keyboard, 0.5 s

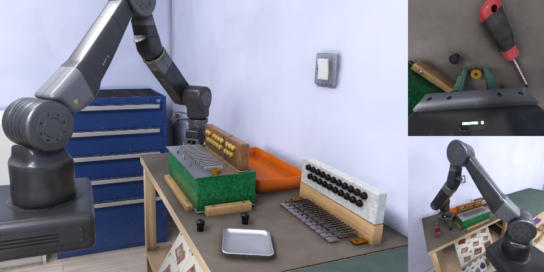R -17 373 1197, 0 100 0, 34 0 94, 37. Base. Camera 387, 0 23 97, 100 -1 0

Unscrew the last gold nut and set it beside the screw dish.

> a6 r50 s8 e9
